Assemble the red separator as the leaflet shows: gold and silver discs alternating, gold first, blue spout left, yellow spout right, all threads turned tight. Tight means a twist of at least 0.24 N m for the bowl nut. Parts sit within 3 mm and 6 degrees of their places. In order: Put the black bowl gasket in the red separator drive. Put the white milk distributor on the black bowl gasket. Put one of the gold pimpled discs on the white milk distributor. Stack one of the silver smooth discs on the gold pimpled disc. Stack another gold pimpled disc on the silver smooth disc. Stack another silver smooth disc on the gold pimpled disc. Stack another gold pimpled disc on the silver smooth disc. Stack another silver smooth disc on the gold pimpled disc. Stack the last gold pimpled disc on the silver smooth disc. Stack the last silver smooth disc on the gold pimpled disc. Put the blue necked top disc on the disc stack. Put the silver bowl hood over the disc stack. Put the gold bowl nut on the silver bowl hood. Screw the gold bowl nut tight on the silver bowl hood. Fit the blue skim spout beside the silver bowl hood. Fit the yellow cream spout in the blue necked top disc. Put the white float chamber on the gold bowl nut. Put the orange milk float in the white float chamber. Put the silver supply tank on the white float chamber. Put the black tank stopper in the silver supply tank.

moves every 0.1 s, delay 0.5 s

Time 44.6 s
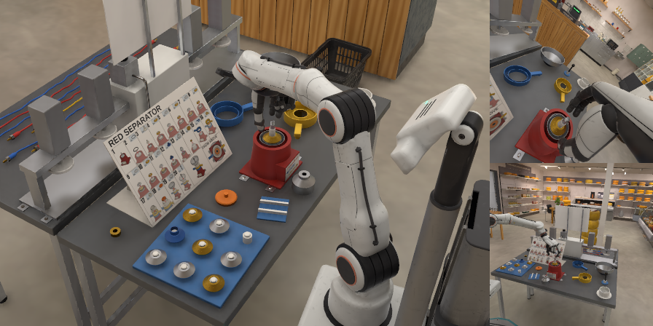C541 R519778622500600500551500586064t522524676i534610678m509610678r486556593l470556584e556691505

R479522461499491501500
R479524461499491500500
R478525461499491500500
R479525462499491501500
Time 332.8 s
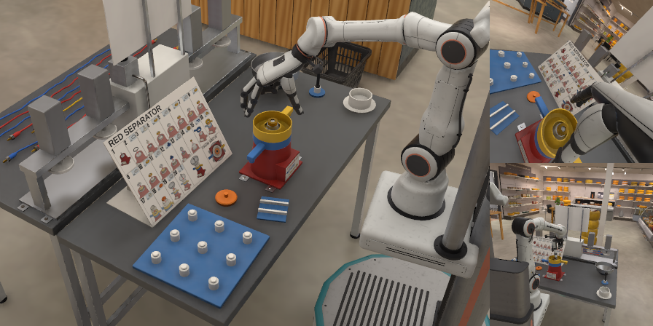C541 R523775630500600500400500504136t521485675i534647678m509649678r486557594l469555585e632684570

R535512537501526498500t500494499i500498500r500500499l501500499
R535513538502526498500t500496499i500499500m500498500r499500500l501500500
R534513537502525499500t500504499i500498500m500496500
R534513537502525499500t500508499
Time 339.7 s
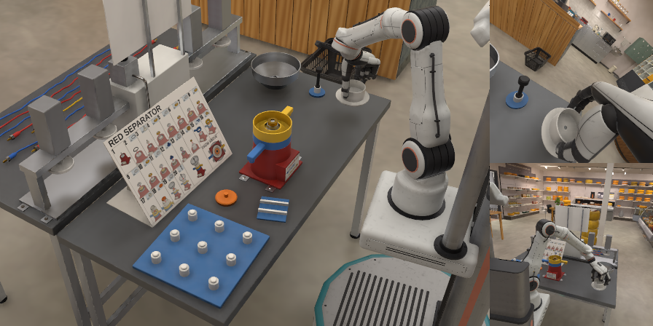C541 R599806710501600501557499582079t522515677i534615678m509616678r486559580l469559573e618689599

R467475464498490501500
R466475464498490501500
R467476464498490500500
R466477464498489500500
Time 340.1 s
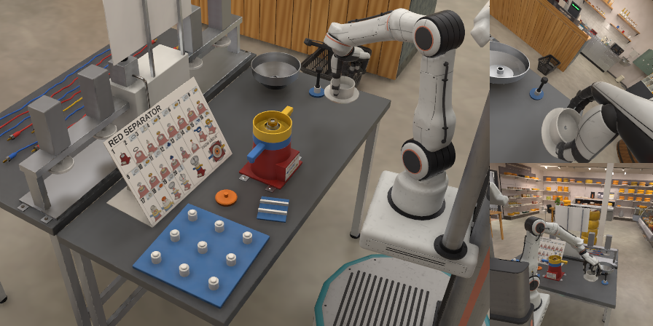C541 R585794695501600502545498589079t522515677i534615678m509616678r485560579l468560572e622685584

R466478464498489501500
R465479463498490501500
R465481463499490501500
R464483462499489501500
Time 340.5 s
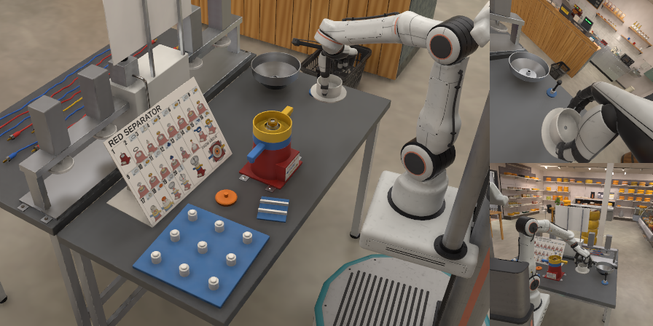C541 R571783680501600501531499595079t522515677i534615678m509616678r485560579l468560572e629684574

R465484462498489501500
R464485462498489501500
R464486462498489501500
R464486463498489500500
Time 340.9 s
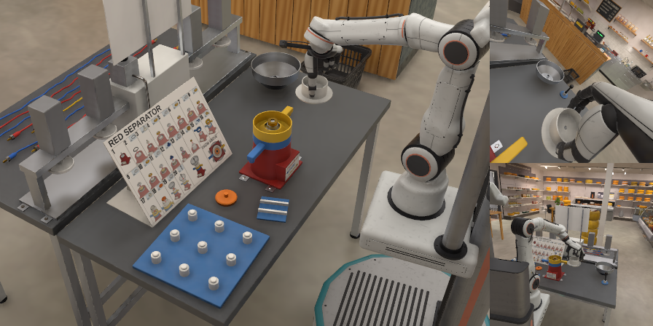C541 R556773664501600501516499599079t522515677i534615678m509616678r485560579l468560572e634684570

R465486463498489500500
R470490468498490501500
R477495476499493501500
R488497488499496501500
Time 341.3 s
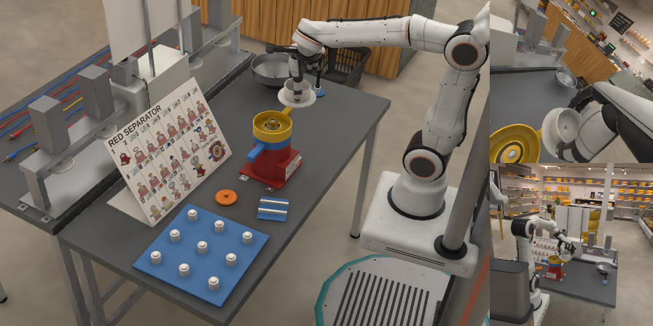C541 R541766648500600502500498600079t522515677i534615678m509616678r485560579l468560572e636685570

R496499496
hold
hold
hold
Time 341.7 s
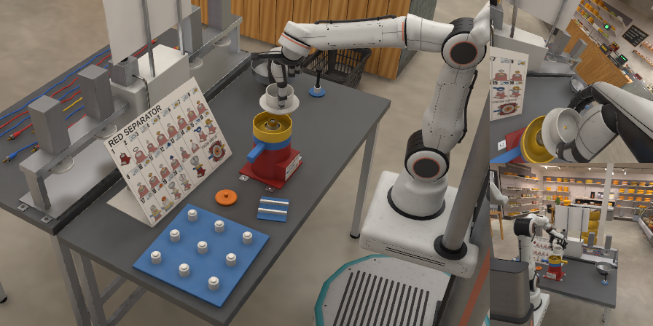C541 R526761632501600501485499599079t522515677i534615678m509616678r485560579l468560572e634684572

hold
hold
hold
hold
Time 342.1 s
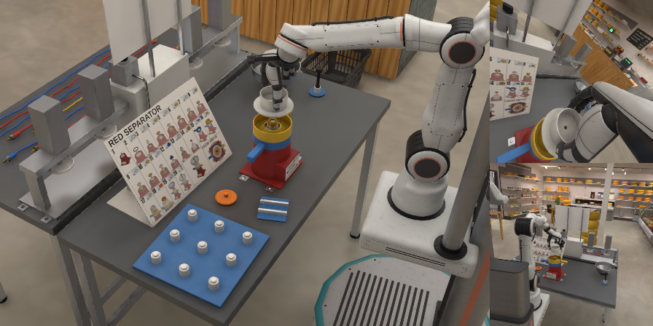C541 R523761629500600501481500598079t522515677i534615678m509616678r485560579l468560572e633684572

R501499501
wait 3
R500512499
R500524498t499513499i500494499r500501500
R500529498
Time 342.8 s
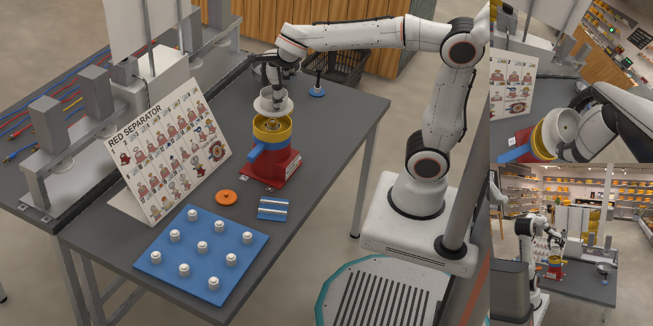C541 R523761629500600500481500598079t522515677i534615678m509616678r485560579l468560572e633684572

R501525499
R501514500
R501503500
R501499500
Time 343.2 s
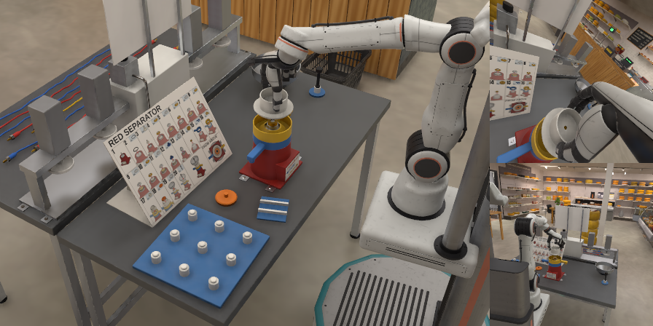C541 R523764629500600500481500598079t522515677i534615678m509616678r485560579l468560572e632684572

hold
hold
R501501500
R501503500
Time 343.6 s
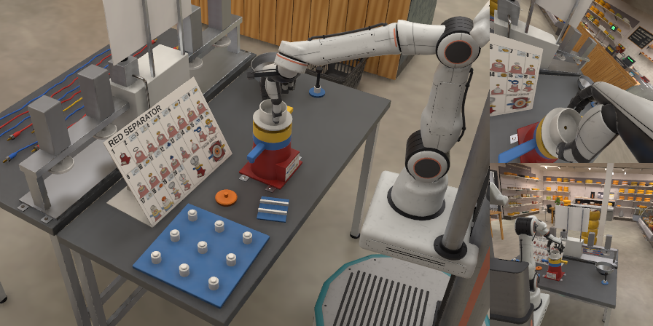C541 R523773628500600500481500598079t521515677i534615678m509616678r486561579l468560572e630684573

R500504500
R500504501
R501504501
R501504500t501513499
R501504500
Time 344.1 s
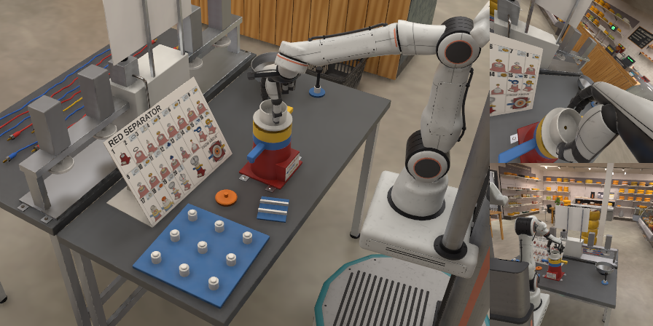C541 R523774628500600500481500598079t521515677i534615678m509616678r486561579l468560572e631684573

R501504500
R501503500
hold
hold
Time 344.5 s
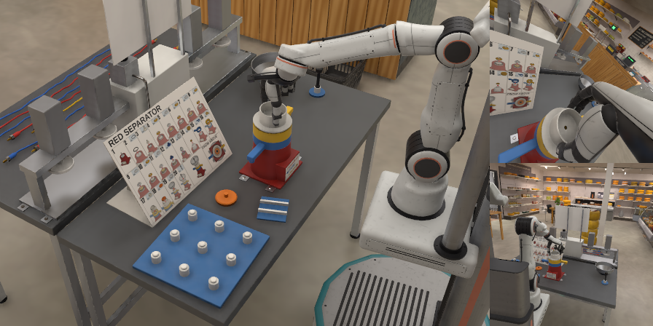C541 R523776629500600500481500598079t521515677i534615678m509616678r486561579l468560572e630684573

Rt501510500i499496500m500495499
Rt500503500i500499500m500498500
Rt500499500i500501500m500501500
Rt500499500i500501500m500501500
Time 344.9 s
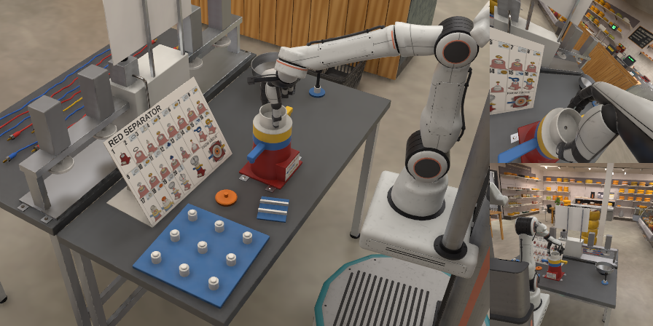C541 R523777628500600500481500598079t521515676i534615678m509616678r486561579l468560572e629684573

Rt500498500i500502500m500502500
Rt500498500i500502500m500502500
Rt500494500i500506500m500505500r500499502l500499502
Rt500493500i500509500m500507500r500496505l501496504
Rt500495500m500506500r500497509l501496508
Rr500499506l501499505
Rr500500504l501500503
Rr500500503l501500502
R501498500
R501488500r500500503l500500502
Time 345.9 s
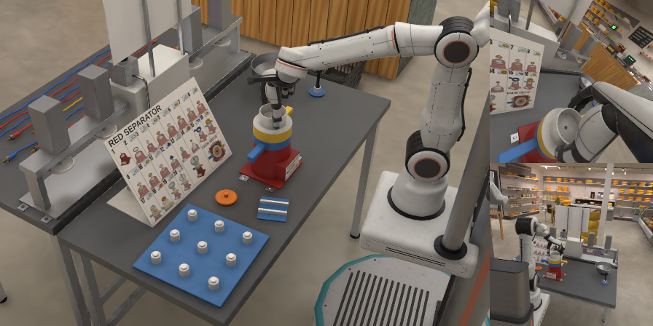C541 R523777628500600500481500598093t521508677i534622678m509623678r486559582l468558574e629684573

R500478500r500500503l500500502
R501474500r500500503l500500503
R501478500
R501487500l501500502
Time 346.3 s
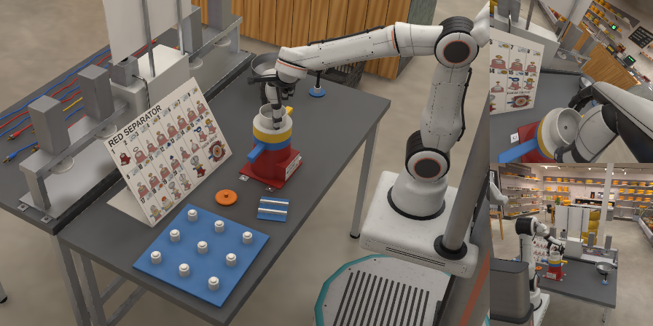C541 R523777628500600500481500598098t521506677i534626678m509626678r486557589l469556580e629684573

hold
hold
hold
hold
